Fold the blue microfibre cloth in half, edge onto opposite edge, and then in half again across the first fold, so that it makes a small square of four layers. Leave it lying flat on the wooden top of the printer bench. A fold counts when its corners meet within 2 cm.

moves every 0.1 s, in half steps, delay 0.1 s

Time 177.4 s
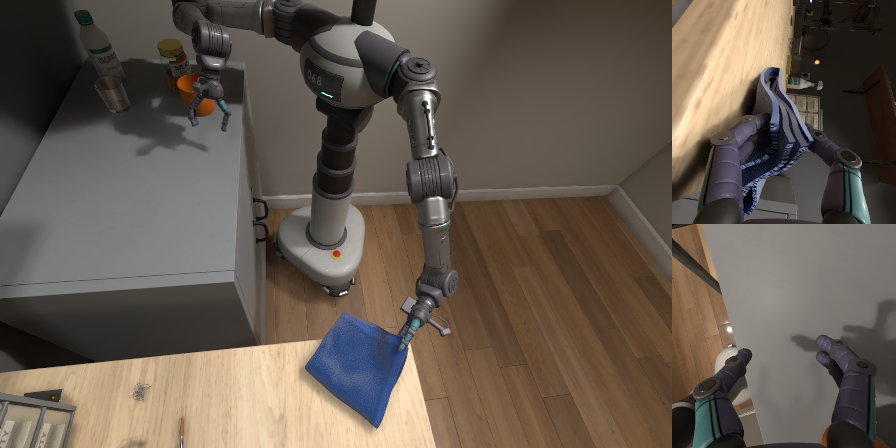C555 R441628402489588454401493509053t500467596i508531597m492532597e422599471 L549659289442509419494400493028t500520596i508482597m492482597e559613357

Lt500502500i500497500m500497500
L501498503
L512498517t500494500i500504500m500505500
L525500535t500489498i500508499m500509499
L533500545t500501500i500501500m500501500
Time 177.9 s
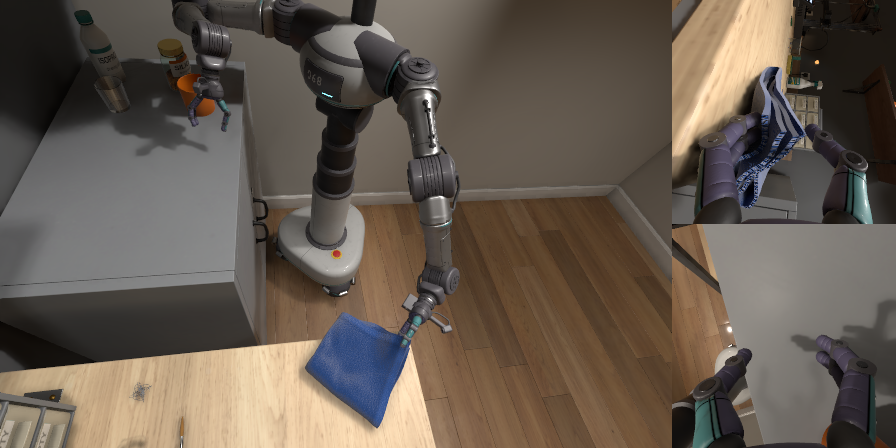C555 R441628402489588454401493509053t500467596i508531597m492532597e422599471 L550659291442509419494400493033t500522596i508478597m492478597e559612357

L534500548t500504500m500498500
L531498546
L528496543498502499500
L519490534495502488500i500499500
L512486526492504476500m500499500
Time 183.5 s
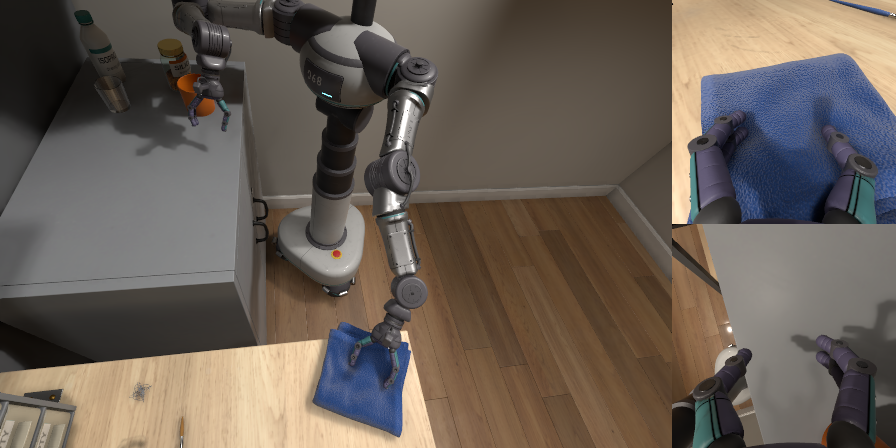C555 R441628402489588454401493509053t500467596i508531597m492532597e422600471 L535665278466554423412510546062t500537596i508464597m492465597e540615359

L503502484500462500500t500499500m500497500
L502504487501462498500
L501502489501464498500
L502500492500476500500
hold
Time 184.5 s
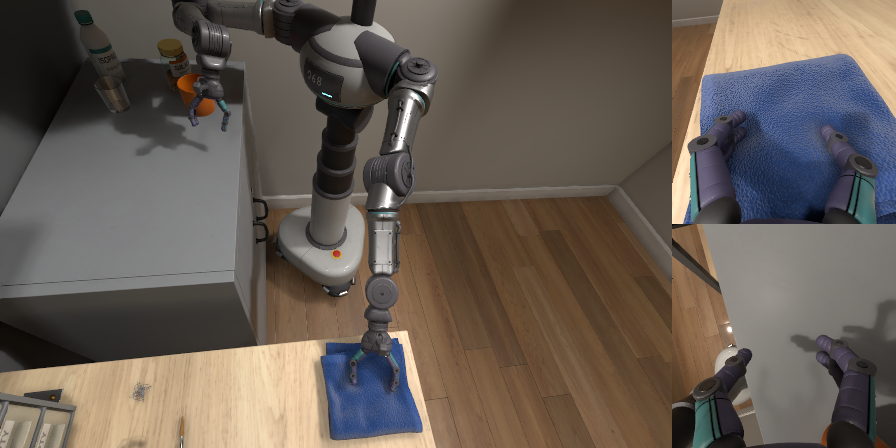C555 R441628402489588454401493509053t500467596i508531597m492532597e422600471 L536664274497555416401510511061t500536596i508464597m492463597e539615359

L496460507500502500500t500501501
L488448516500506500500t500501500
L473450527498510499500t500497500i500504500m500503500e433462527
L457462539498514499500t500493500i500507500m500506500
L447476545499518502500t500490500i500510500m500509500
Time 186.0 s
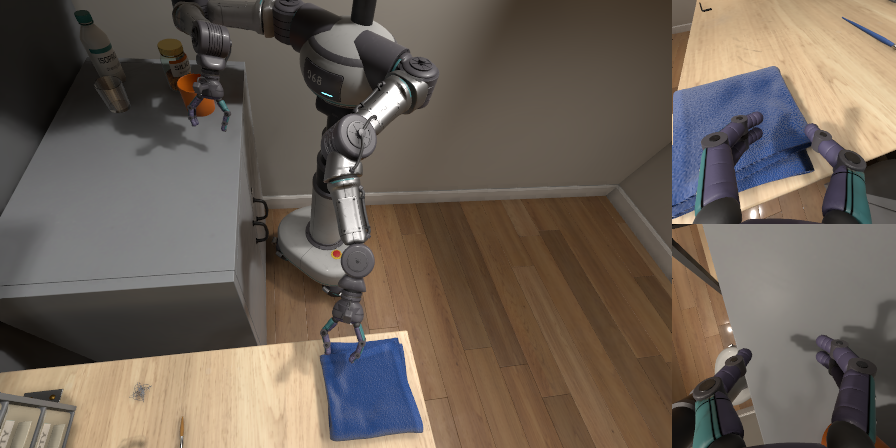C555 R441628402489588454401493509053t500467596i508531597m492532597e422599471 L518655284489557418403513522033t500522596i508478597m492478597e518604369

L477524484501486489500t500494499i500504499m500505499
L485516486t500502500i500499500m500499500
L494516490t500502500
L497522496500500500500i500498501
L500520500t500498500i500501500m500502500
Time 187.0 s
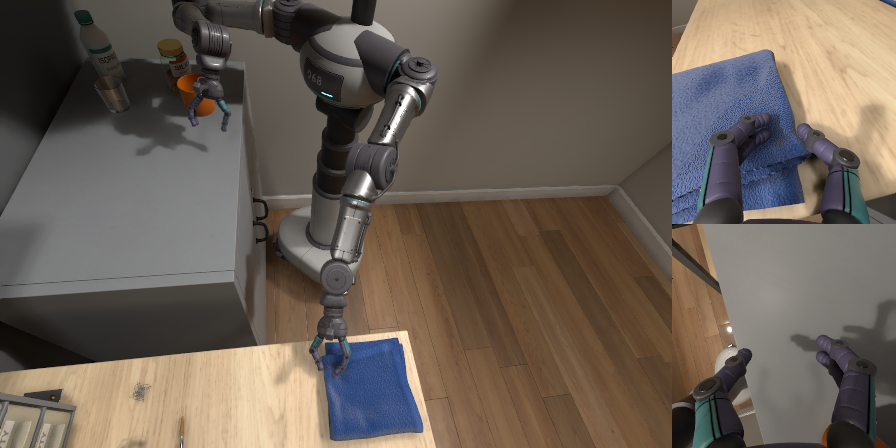C555 R441628402489588454401493509053t500467596i508531597m492532597e422599471 L515664280499558418403519515020t500516596i508485597m492485597e531612362

L504498500t500496500i500504500m500505500
L506500501t500496500i500504500m500505500
L506500501t500496500i500504500m500505500
L505500498t500496500i500504500m500505500
L505498498t500496500i500505500m500506500
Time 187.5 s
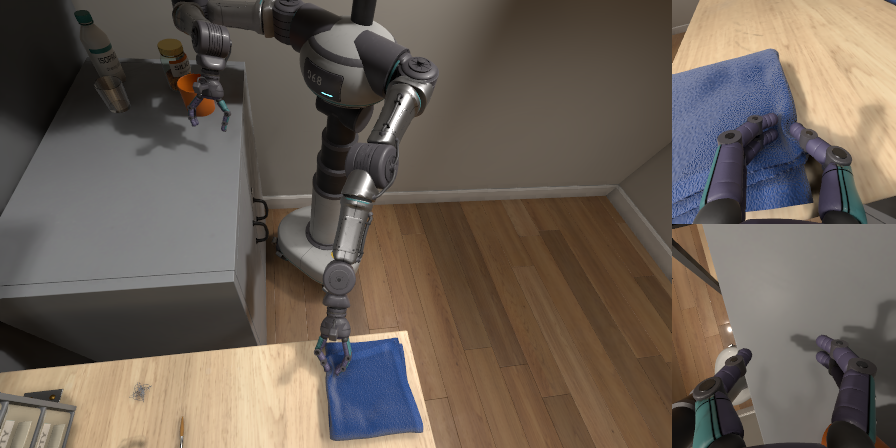C555 R441628402489588454401493509053t500467596i508531597m492532597e422599471 L517664280499558418403519515007t500510596i508491597m492491597e531612362

Lt500496500i500505500m500506499
Lt500495500i500505500m500506499
Lt500495500i500505500m500507499
Lt500494499i500506499
Lt500494499i500507499m500508499
Lt500497498i500507499m500508498
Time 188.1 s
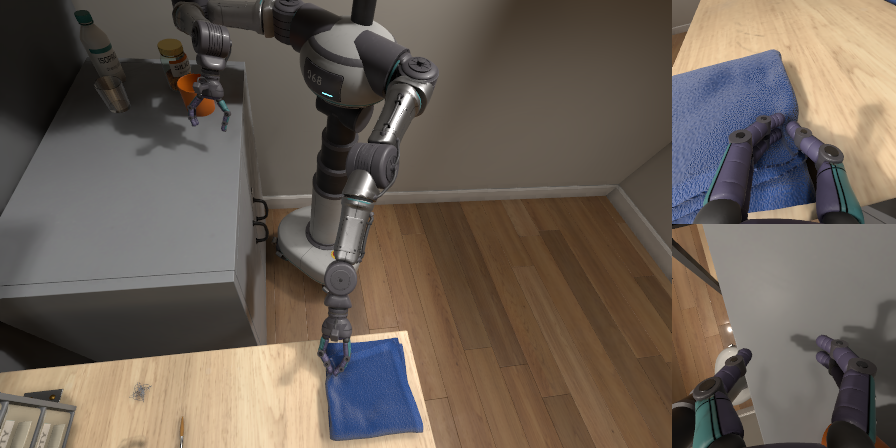C555 R441628402489588454401493509053t500467596i508531597m492532597e422599471 L517663280499558418403519515002t500508598i508495598m492494599e531611362

Lt500492497i500505498m500508497
Lt500484493i500510495m500513494
Lt500479489i500514492m500517491
Lt500480488i500513492m500518490
Li500509495
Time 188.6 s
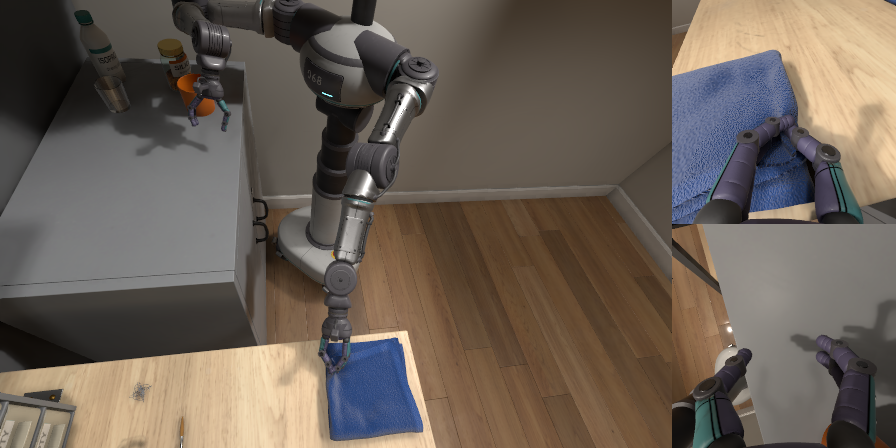C555 R441628402489588454401493509053t500467596i508531597m492532597e422599471 L517663280499558418403519515000t500505597i508503595m492495599e531611362

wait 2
L499492502499498502500
L500484504i500507495
L503484508500504500500
L508484511500508500500
L513492515503510499500
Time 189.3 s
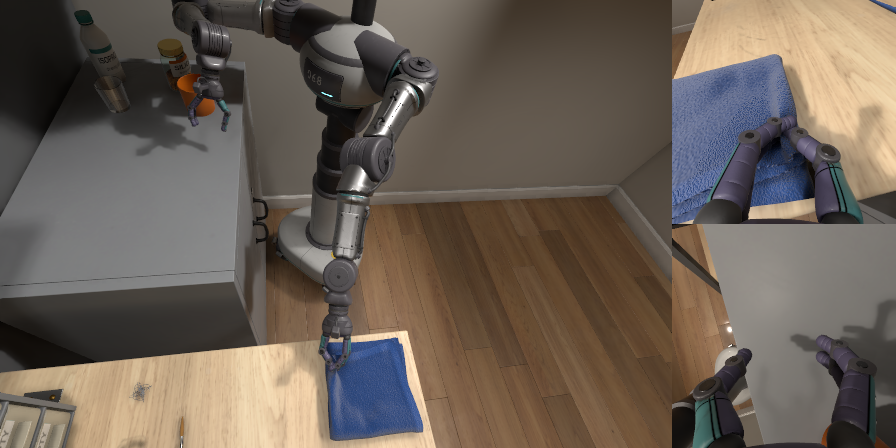C555 R441628402489588454401493509053t500467596i508531597m492532597e422599471 L517661281498557418403518515000t500504596i508504594m492495599e527608363

L510492516500512500500
L506496514497510501500
L503500512498510499500
hold
L502502501500502500500
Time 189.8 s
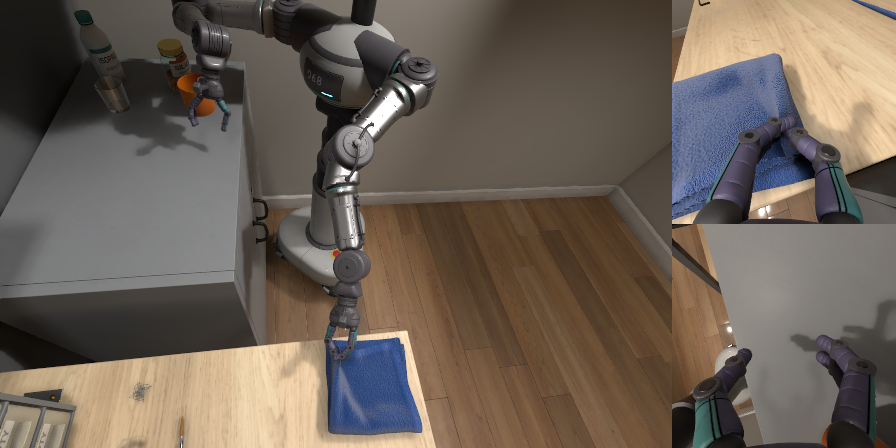C555 R441628402489588454401493509053t500467596i508531597m492532597e422599471 L519660285490557419405518524000t500504596i508504594m492496599e518611369

hold
hold
L500486500
L500474500
L501470503e488486507
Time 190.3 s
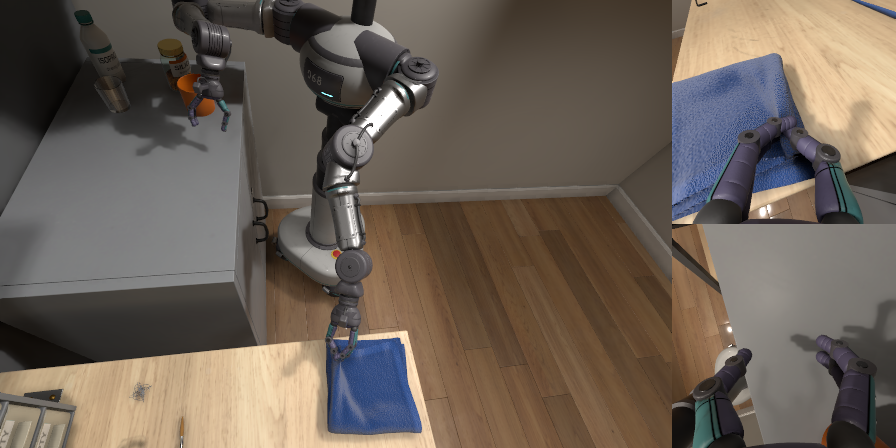C555 R441628402489588454401493509053t500467596i508531597m492532597e422599471 L520659285490557419405518525000t500504596i508504594m492496599e518610369

L503474504
L502484505
L501498507
L503514508
L502524510
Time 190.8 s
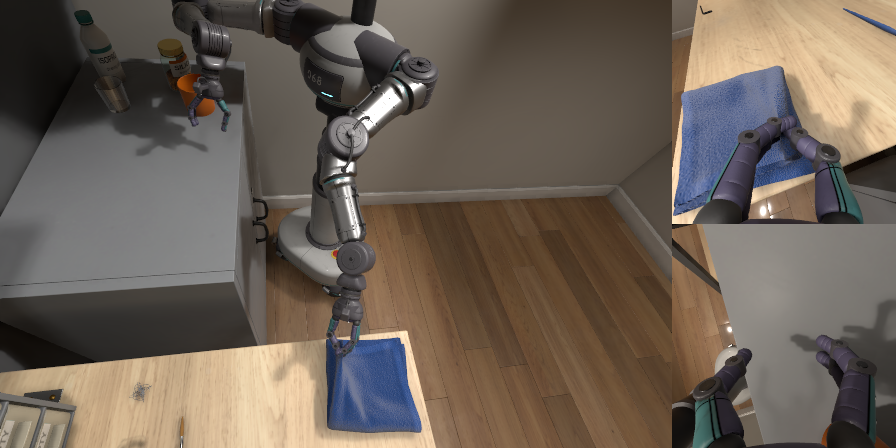C555 R441628402489588454401493509053t500467596i508531597m492532597e422599471 L520654286490557419405518525000t500504596i508504594m492496599e515608371

L501528507
L500528504
L499518502
L500506500
hold
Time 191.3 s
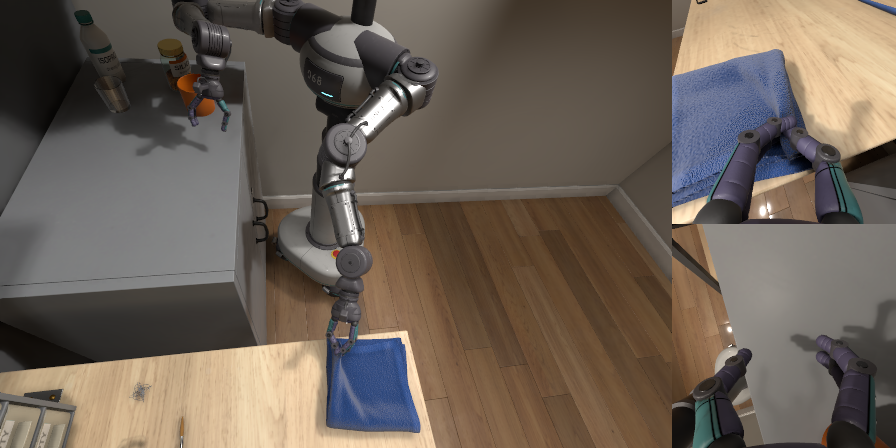C555 R441628402489588454401493509053t500467596i508531597m492532597e422599471 L520661287490557419405518525000t500504596i508504594m492496599e516612372

hold
L501482503
L501466503500502500500
L500474504
L502492505
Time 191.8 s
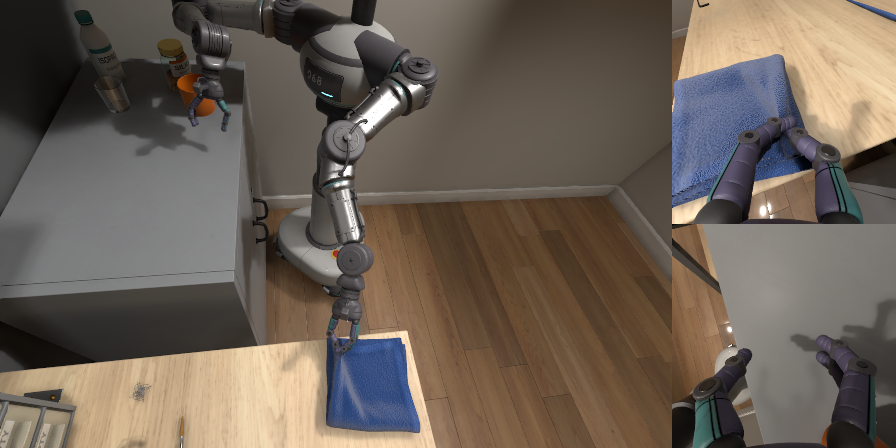C555 R441628402489588454401493509053t500467596i508531597m492532597e422599471 L520657288489557419405518526000t500504596i508504594m492496599e515610372

L500512504
L499524506
L500524504
L499520502
L500512500t500491494i500499499m500510494
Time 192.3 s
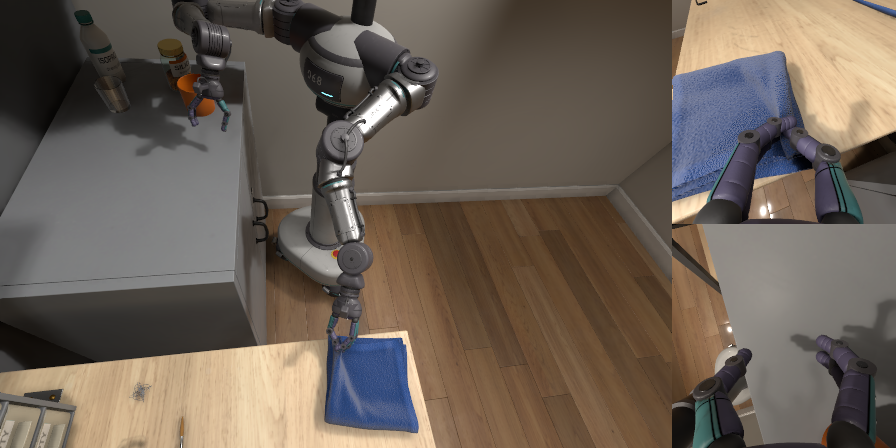C555 R441628402489588454401493509053t500467596i508531597m492532597e422599471 L520660289489557419405518526000t500504596i508504594m492496599e514612373

Lt500506499i500485502m500495498
Lt500517500i500477502m500485498
Lt500519500i500478502m500483498
hold
Lt500506500m500494500
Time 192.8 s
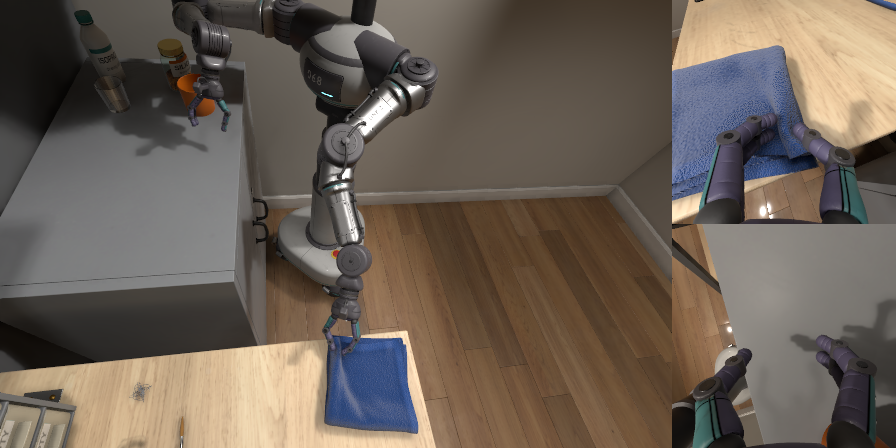C555 R441628402489588454401493509053t500467596i508531597m492532597e422599471 L520662289489557419405518526020t500517596i508486597m492485597e515613373

Lt500501500
hold
hold
L502482501
L502464501500498500500
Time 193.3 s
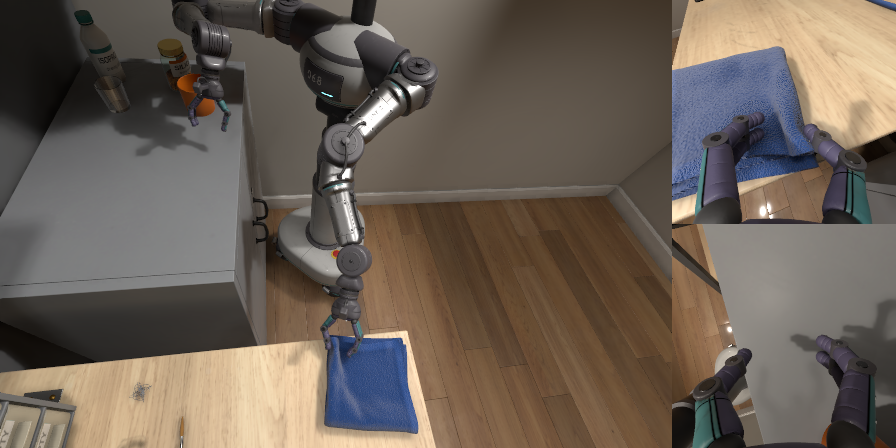C555 R441628402489588454401493509053t500467596i508531597m492532597e422599471 L520661289489557419405518526032t500522596i508479597m492479597e515613373

L512456503
L525456508500496500500
L543464517498492499500
L556474523498492499500
L562484524500492500500
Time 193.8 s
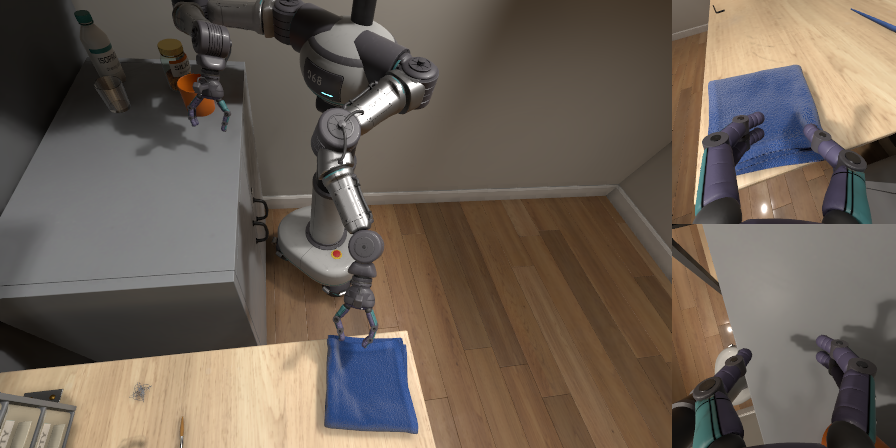C555 R441628402489588454401493509053t500467596i508531597m492532597e422599471 L527651291493557418404519521032t500522596i508479597m492479597e512606374

L557492519500492500500
L534496512500494500500
hold
L502500501
hold
L500502496t500502500i500498500m500498500
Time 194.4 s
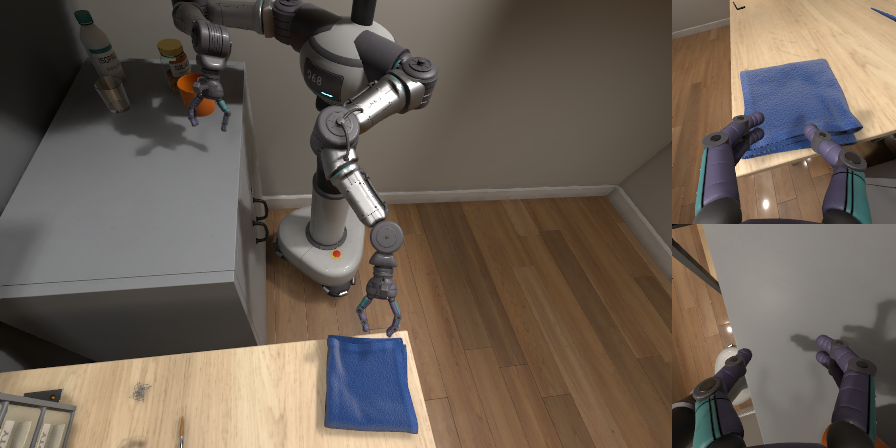C555 R441628402489588454401493509053t500467596i508531597m492532597e422599471 L536649295497557418403519517032t500522596i508479597m492479597e511606375

L497510470500506504500t500505500i500495500m500494500
L496522445497512510500t500509500i500491500m500491500
L496528436497514512500t500509500i500490500m500490500
L496530440497514510500i500493500
L497532456499510506500
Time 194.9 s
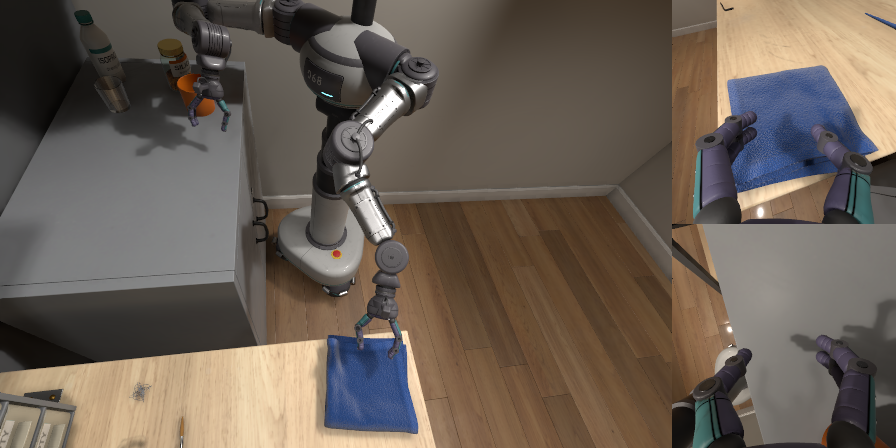C555 R441628402489588454401493509053t500467596i508531597m492532597e422599471 L535654283486555418404513525050t500531596i508470597m492470597e524611365

L497534474500506504500m500499500
L497532488499502502500t500501500
L499528497
L500524500
L500518500
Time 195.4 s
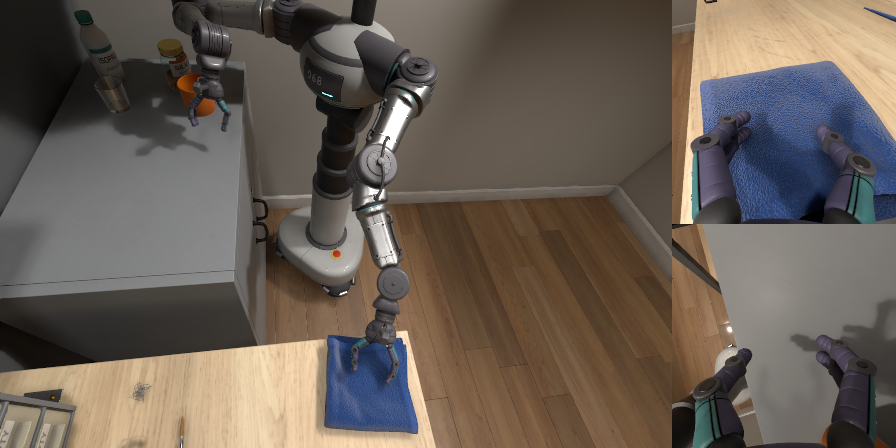C555 R441628402489588454401493509053t500467596i508531597m492532597e422599471 L535662278482554418405511528054t500533596i508468597m492468597e531616363

L499510497500498500500
L498504495500492500500
L496504489500486500500
L496504485502482501500
L498504486502484501500
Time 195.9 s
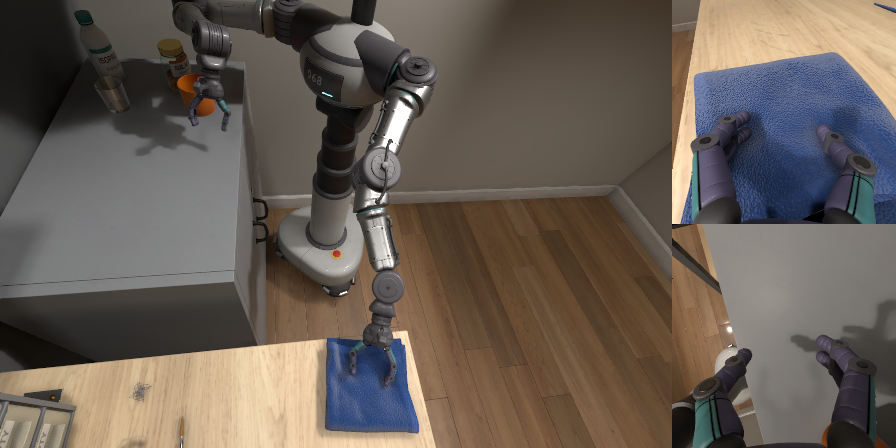C555 R441628402489588454401493509053t500467596i508531597m492532597e422599471 L535665277488555417403510521054t500533596i508468597m492468597e535617362

L499498488498488499500
L499488493m500499500
L499478497500498500500t500501501
L500462504
L503448512503500499500t500499500i500502500m500502500
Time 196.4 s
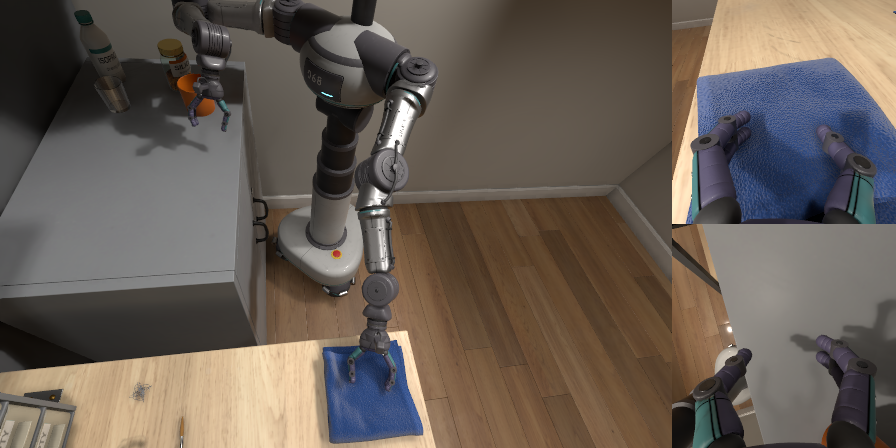C555 R441628402489588454401493509053t500467596i508531597m492532597e422599471 L534662275494554416402510514055t500533596i508468597m492467597e535616361

L508448529512504493500t500495500i500505500m500505500e448446515
L514456545524506487500m500505500e454438517
Re498498499 L518468554530504488500i500505500m500505500e466440515
L520480554532502493500i500505500m500505500
L519490547533502496500t500499500
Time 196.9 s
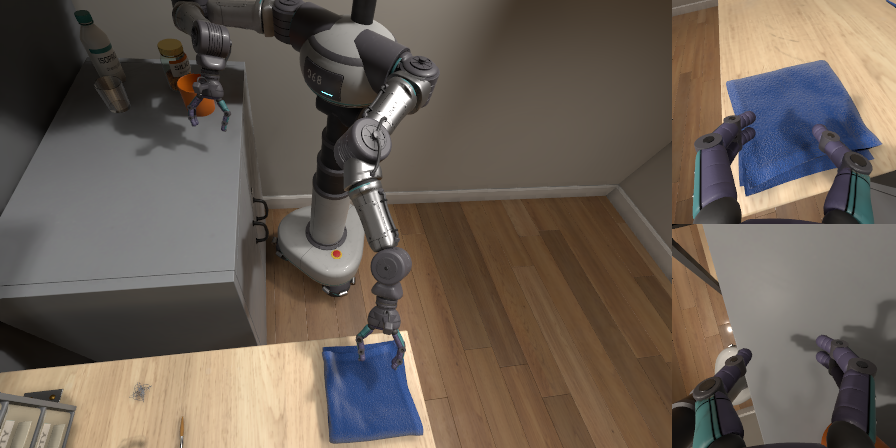C555 R441628402489588454401493509053t500467596i508531597m492532597e422599471 L537651284495567426403514519046t500529596i508472597m492472597e523601364

L518496540530502497500t500498500i500502500
L510500525519500498500t500497500
Li500503500m500503500
L500498500502500501500t500490498i500508499m500508499
Lt500499500i500501500m500501500
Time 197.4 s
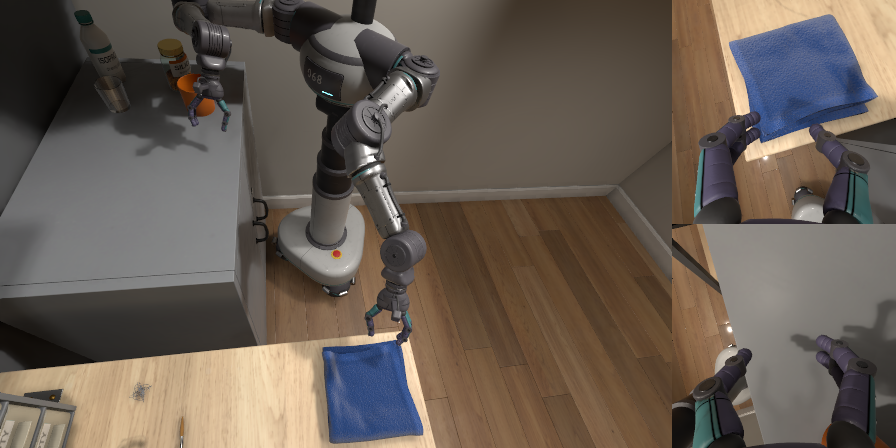C555 R441628402489588454401493509053t500467596i508531597m492532597e422599471 L540650292497581441403512522038t500526596i508477597m492477597e522594365

Lt500501500i500498500m500498500
L501504498500498500500
L503518486503492499500t500501500
L504532473507484499500
L504538469509480500500i500499500
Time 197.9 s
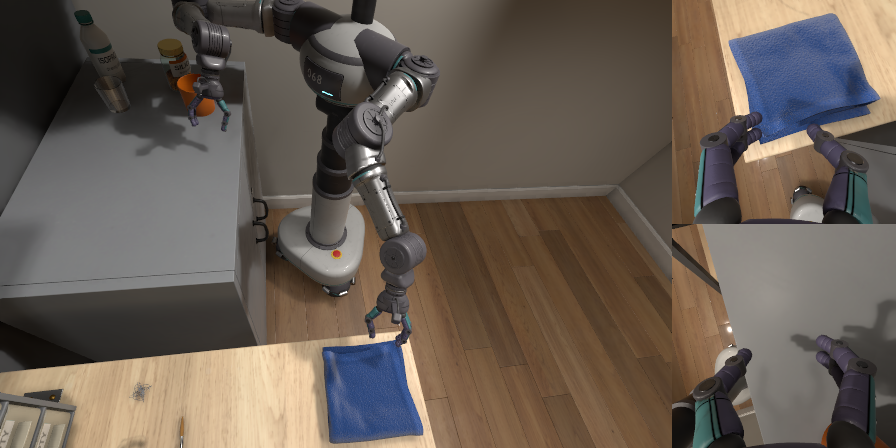C555 R441628402489588454401493509053t500467596i508531597m492532597e422599471 L540651291498582442403512520037t500525596i508477597m492477596e523596364

L504536473507482499500
L503532484504488500500
L502530492
L499526497
L500522500t500498500i500502500m500502500
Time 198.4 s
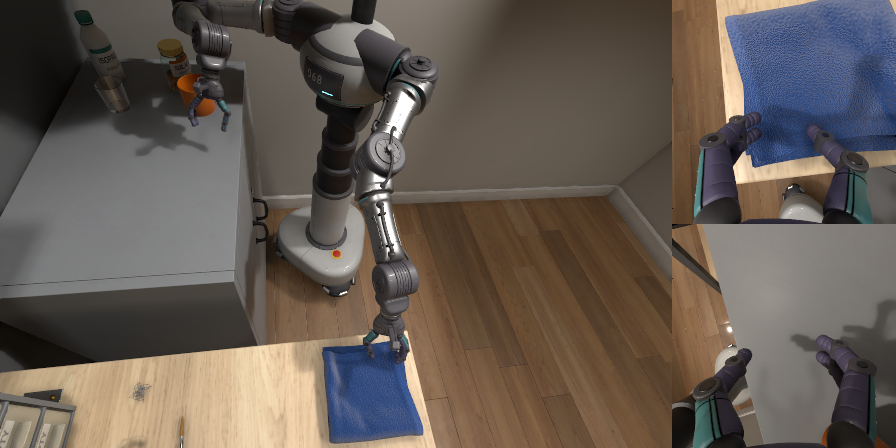C555 R441628402489588454401493509053t500467596i508531597m492532597e422599471 L542661285505585447401511509038t500525596i508476597m492476596e532608360

L497512501t500495500i500505500m500505500
L497504501t500495500
L496502500t500495500i500505500m500505500
L496502500t500495500i500505500m500505500
L497500501t500495500i500505500
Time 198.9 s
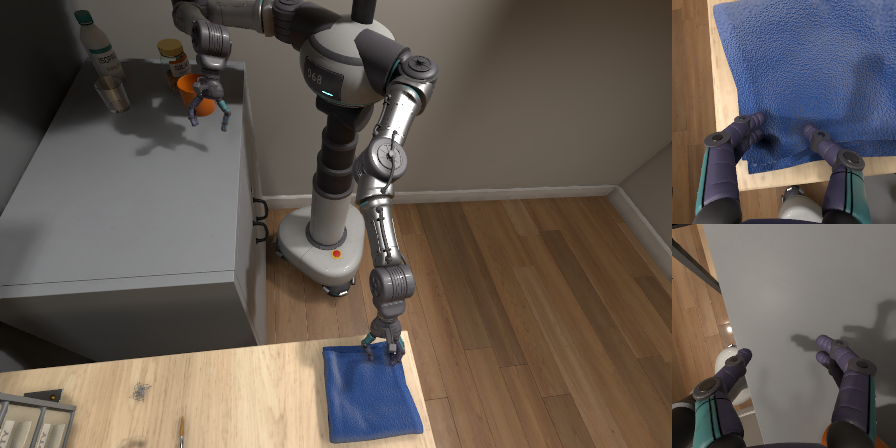C555 R441628402489588454401493509053t500467596i508531597m492532597e422599471 L541664285505585447401511509030t500521596i508481597m492479597e533610360

L496500500t500495500i500505500m500505500
L496500500t500494500i500505500m500505500
L497502501t500494500i500505500m500505500
L496502500t500494500i500505500m500506500
L495500502t500494500i500505500
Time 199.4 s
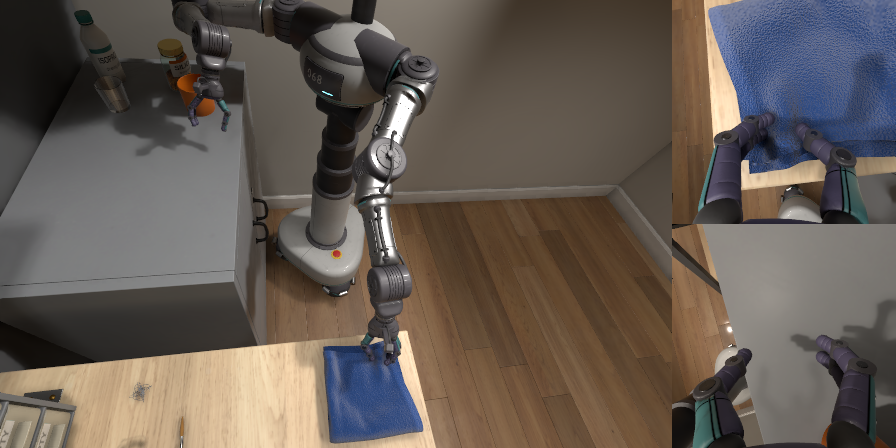C555 R441628402489588454401493509053t500467596i508531597m492532597e422599471 L540664285505585447401511509019t500515597i508487597m492482597e533610361

L497500501t500494499i500505499m500507499
Lm500507499
Li500503500m500507499
Lt500494499i500505500m500507499
Lt500493499i500506500m500507499
Lt500494499i500507499m500508499
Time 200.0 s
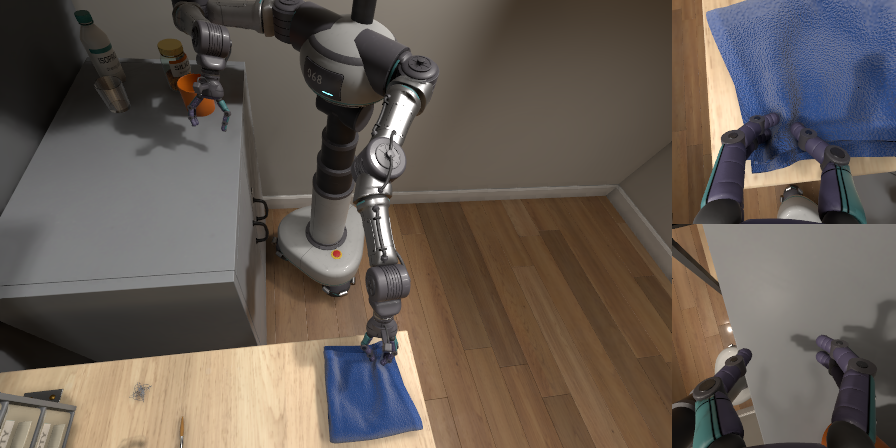C555 R441628402489588454401493509053t500467596i508531597m492532597e422599471 L539664285505585447401511509012t500511597i508491598m492485598e533610361

Lt500498499i500508499
Li500509499m500503499
Li500509498
Lt500492497i500506497m500507498
Lt500485494i500510494m500512496
Lt500480490i500514492m500516494
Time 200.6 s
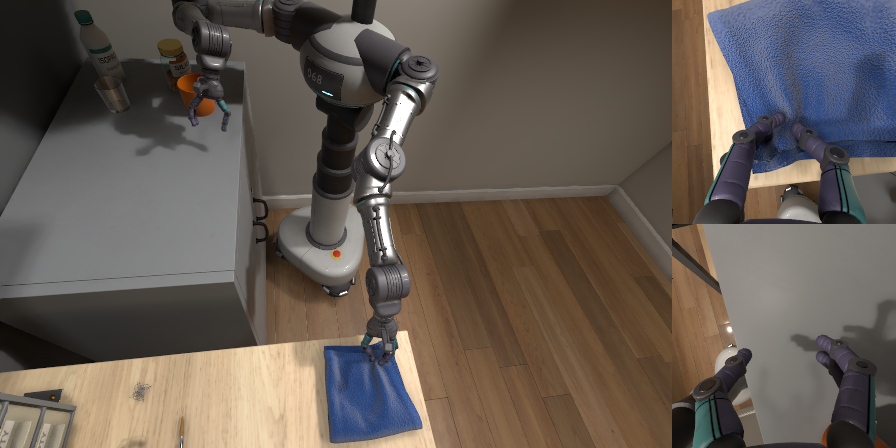C555 R441628402489588454401493509053t500467596i508531597m492532597e422599471 L539664285505585447401511509010t500512597i508496599m492486598e533610361

Lt500480489i500515491m500517493
hold
Lm500515494
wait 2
L500490500
L500478500503500499500
L500470500
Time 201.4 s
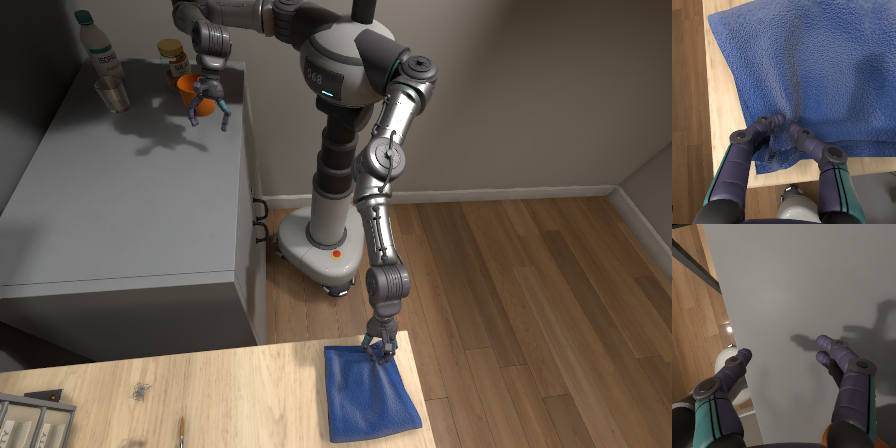C555 R441628402489588454401493509053t500467596i508531597m492532597e422599471 L539662285505585447401511509005t500509596i508496597m492489597e532608361

L501470498
L501480498
hold
hold
hold
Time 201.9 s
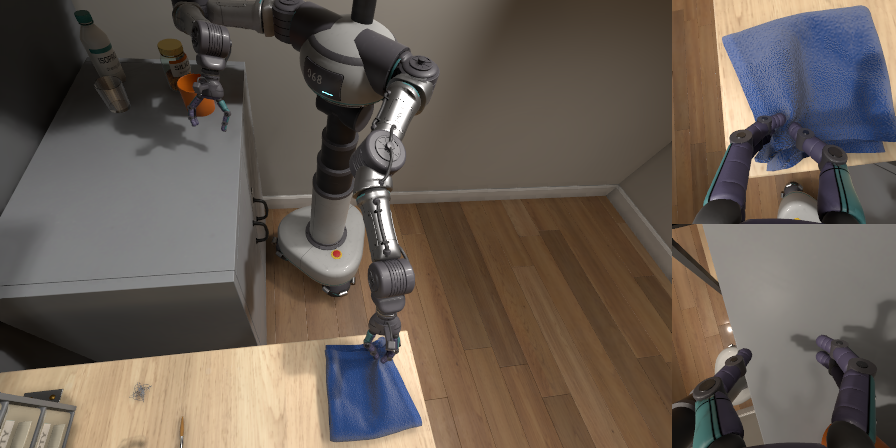C555 R441628402489588454401493509053t500467596i508531597m492532597e422599471 L539658285505585448401512509005t500509596i508496597m492490597e531606361

L500504500
L500508500t500482490i500514492m500513494
Lt500490494i500507496m500507496
L502502501t500504499i500492499m500495499
Lt500515500i500481500m500487500
Lt500516500i500480500m500487500
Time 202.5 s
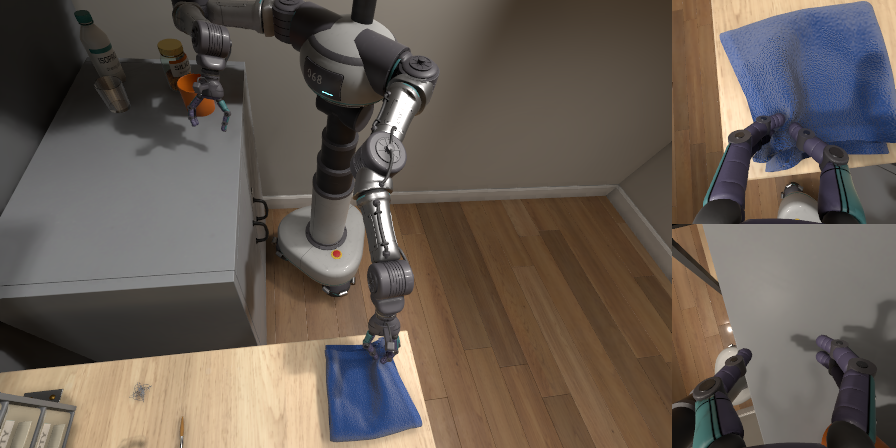C555 R441628402489588454401493509053t500467596i508531597m492532597e422599471 L539659285505585448401512509011t500511596i508493597m492486597e532607360

L500500500t500513500m500490500
Lt500506500i500494500m500496500
Lt500501500i500498500
hold
hold
L510498503499500502500t500498500i500502500m500501500e494498504
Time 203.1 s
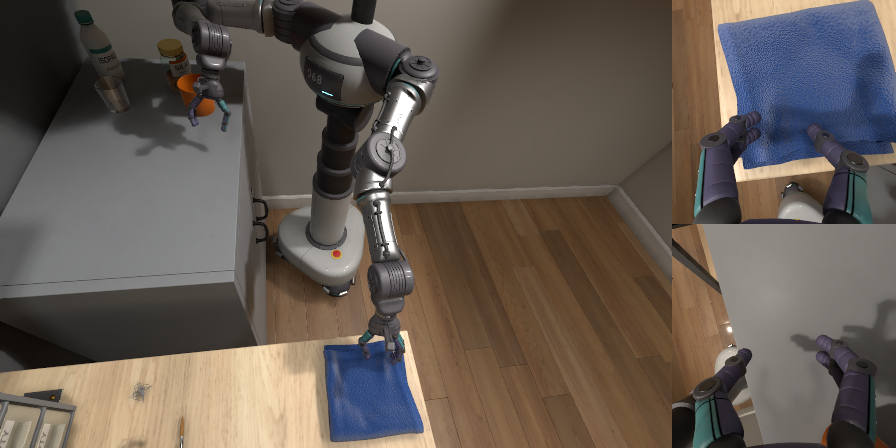C555 R441628402489588454401493509053t500467596i508531597m492532597e422599471 L539659285505585448401512509038t500525596i508476597m492476597e532607360

L519500507499498502500t500493499i500506499m500505499e490500502
L514508507t500498500i500502500m500502500
L505516503t500501500i500499500
L500520500i500498500m500499500
L500518500t500498500i500502500m500502500
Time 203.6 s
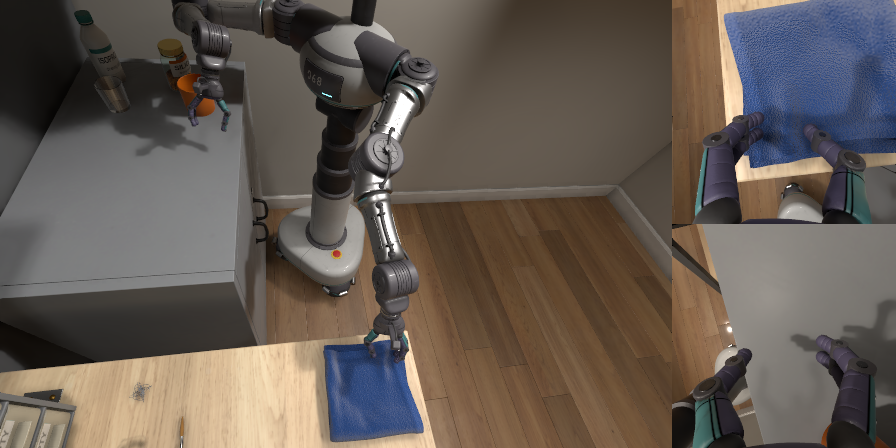C555 R441628402489588454401493509053t500467596i508531597m492532597e422600471 L542661286505585448401511508033t500523596i508478597m492478597e531608361

L499510502t500495500i500505500m500505500
L497504501i500505500
L496502500t500495500i500505500m500505500
L496500500t500495500i500505500m500505500
L495500502t500495500i500505500m500505500
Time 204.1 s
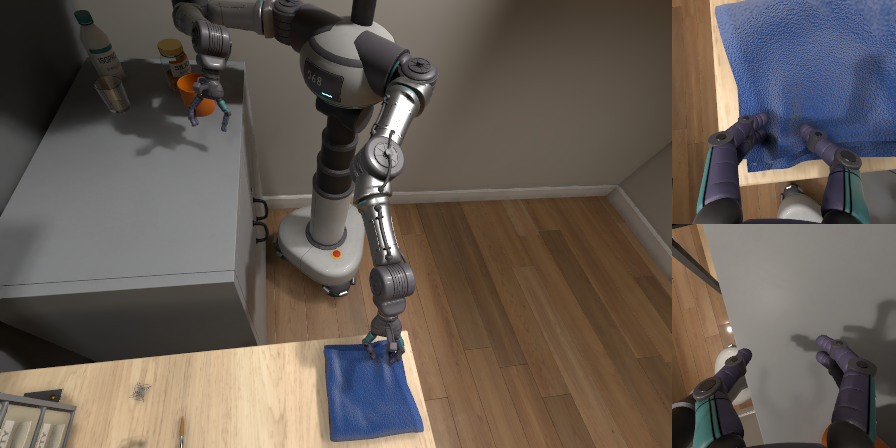C555 R441628402489588454401493509053t500467596i508531597m492532597e422600471 L541663286505585448401511508024t500518596i508483597m492482597e532609361

L495500502t500495500i500505500m500505500
L496500500t500494500i500505500m500505500
L496500500t500494500i500506500m500506500
Lt500494500i500505500m500506500
Lm500507499
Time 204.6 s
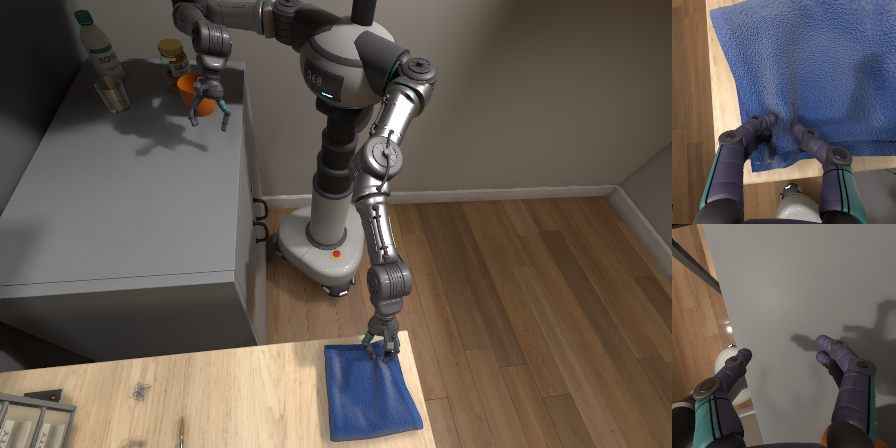C555 R441628402489588454401493509053t500467596i508531597m492532597e422600471 L540663286505585448401511508013t500512597i508490597m492486598e531609361

Lt500494499i500505499m500508499
Lt500492499i500507499m500508499
Lt500491499m500508499
Lt500497498i500507499m500509498
Li500508499m500505498
Li500508499
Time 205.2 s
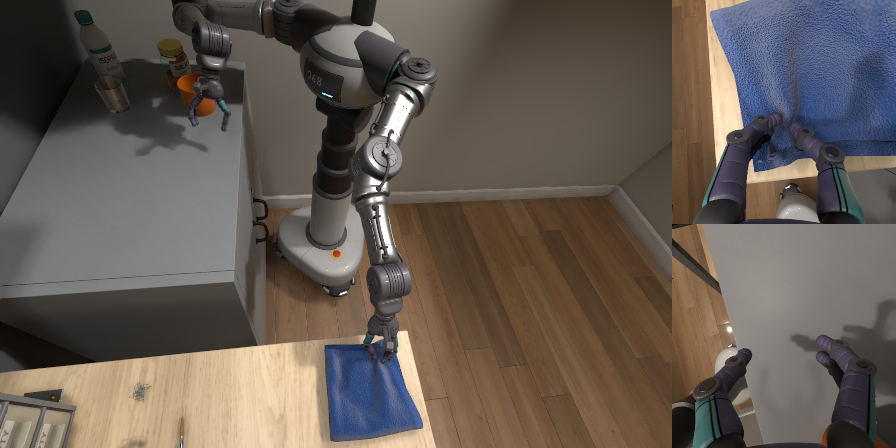C555 R441628402489588454401493509053t500467596i508531597m492532597e422600471 L540663286505585448401511508009t500510598i508493598m492488599e531609361

Lt500494498i500504498m500506498
Lt500487495i500508495m500511496
Lt500481492i500512493m500515494
L500500500t500479489i500515492m500518492
L500498500
L500492500i500514492
L500484500
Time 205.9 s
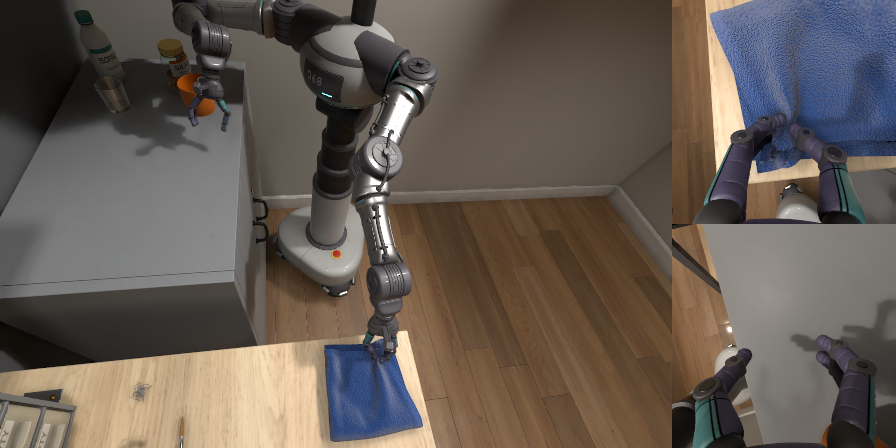C555 R441628402489588454401493509053t500467596i508531597m492532597e422600471 L540663286505585448401511508005t500509597i508496597m492490598e531609361

L500478500
L500476500
L502484501
hold
hold
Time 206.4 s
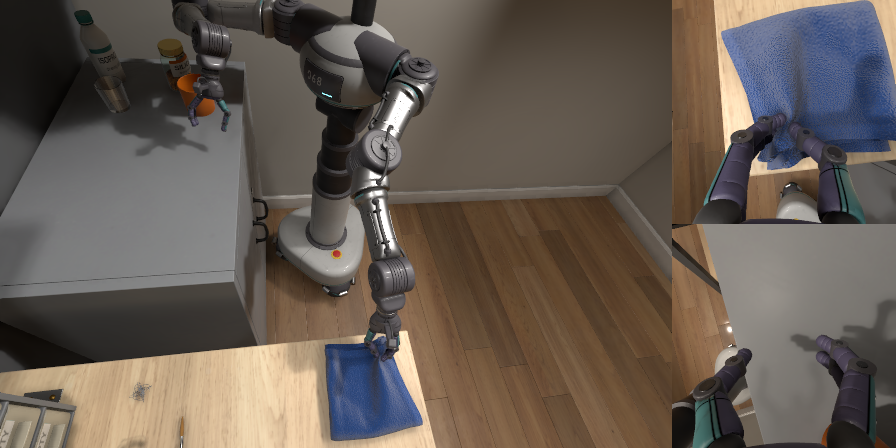C555 R441628402489588454401493509053t500467596i508531597m492532597e422600471 L540659286505585448401511508004t500509597i508497597m492491598e530606361

L500498500
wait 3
L498502499
L495504497m500515493
Lt500488494i500506496m500509496
Lt500502498i500492499m500497499
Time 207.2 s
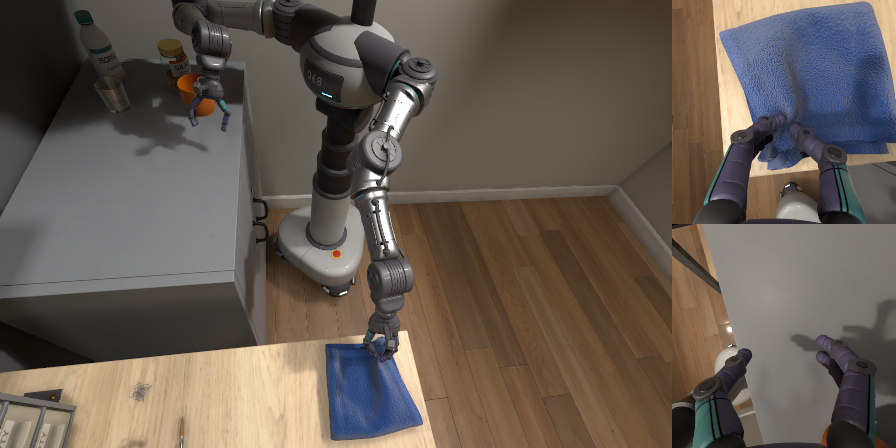C555 R441628402489588454401493509053t500467596i508531597m492532597e422600471 L539659286505585448401511508004t500509597i508497597m492491598e530607361

Lt500512499i500483499m500488499
Lt500514499i500482500m500488499
Lt500512500m500490499
Lt500505500i500494500m500495500
Lm500499500
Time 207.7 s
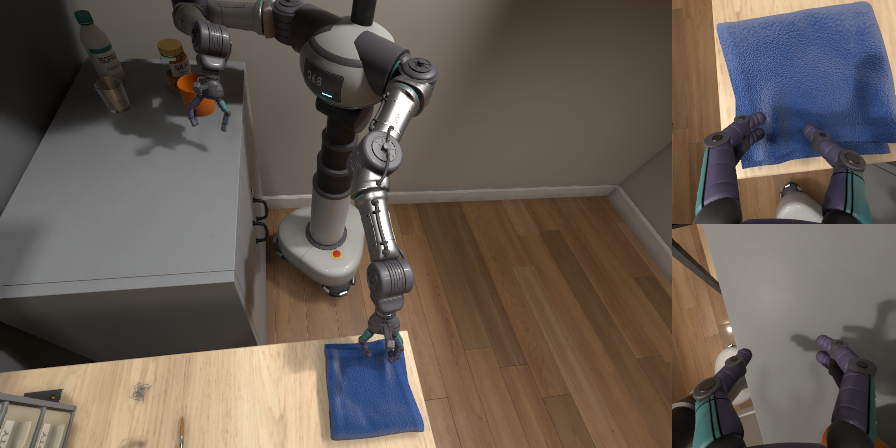C555 R441628402489588454401493509053t500467596i508531597m492532597e422600471 L539659286505585448401511508033t500523596i508479597m492478597e530607361

hold
hold
L513500502486494506500t500499500i500501500
L523500507474486512500t500494499i500504499m500504499
L530500512472484511500t500499500i500501500m500501500e475482510
L530502512473484509500t500497500i500503500m500503500
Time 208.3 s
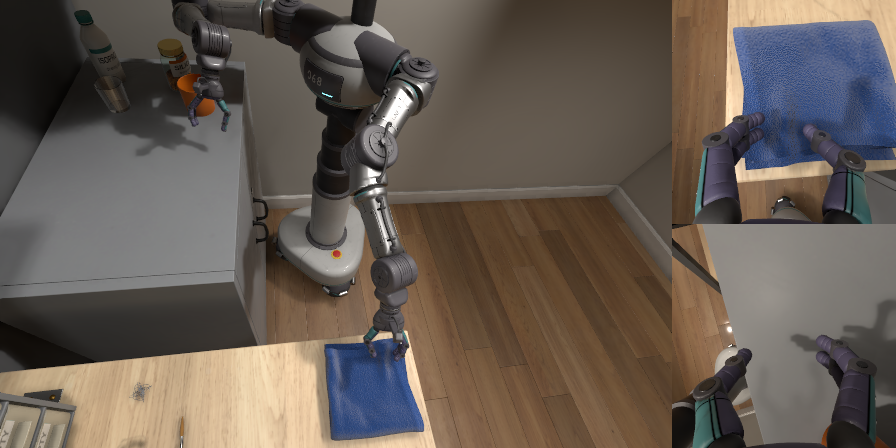C555 R441628402489588454401493509053t500467596i508531597m492532597e422600471 L543659287505577436400505499029t500520596i508480596m492480596e526603363

L527506509475484510500t500501500i500500501m500500501
L522508509478486509500
L515510505487492505500t500501500i500499500
L508512502
L502516501
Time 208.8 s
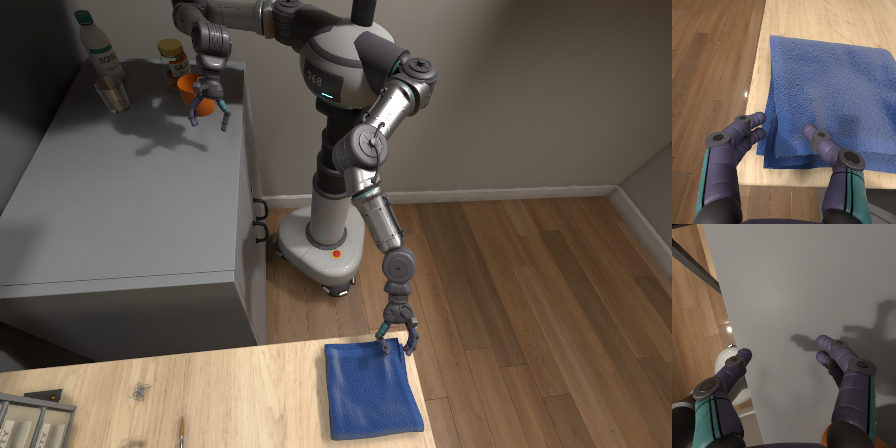C555 R441628402489588454401493509053t500467596i508531597m492532597e422600471 L548661288507566426401498489030t500521596i508480597m492480597e524606365

L500518500
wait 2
L500500500
hold
Lt500499500i500502500m500503499
L497500501500496504500t500498500
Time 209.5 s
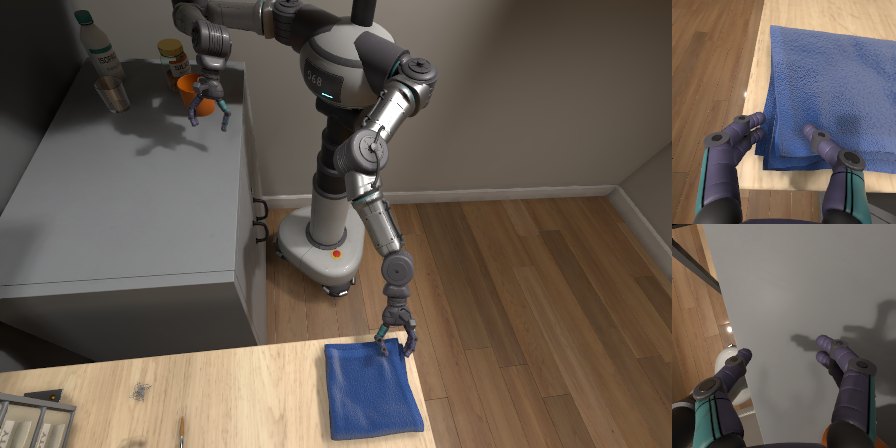C555 R441628402489588454401493509053t500467596i508531597m492532597e422600471 L548664288507567426401498489030t500521596i508480597m492480597e524609365

L493500501t500493499i500505499m500506499
L493500501501502498500t500498500i500502500m500503500
L494498499501510489500t500496500i500505500m500504500
L495498497502516483500t500496501m500504501
L495498497503518481500i500504500m500504500
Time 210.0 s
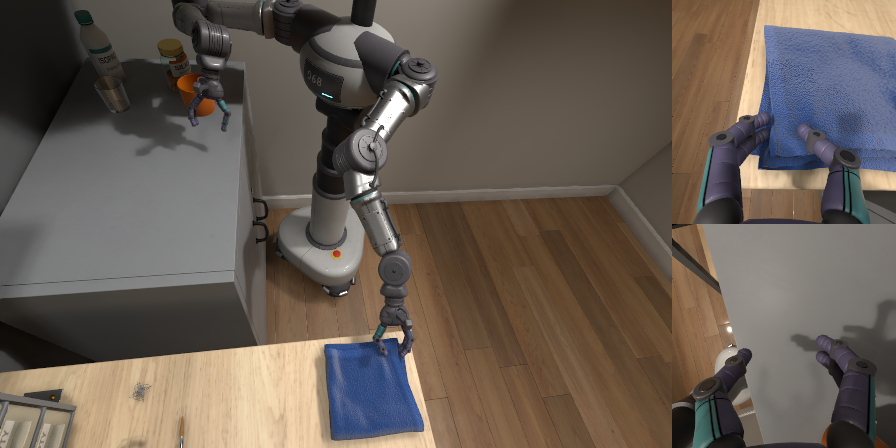C555 R441628402489588454401493509053t500467596i508531597m492532597e422600471 L547664288507567426400502492020t500516596i508484597m492485597e524608365

L496498498502512487500t500496499i500504499m500504499
L498498499501506494500t500489495i500509497m500509496
Lt500485493i500512496m500512496
hold
Lt500491496i500508497m500509497
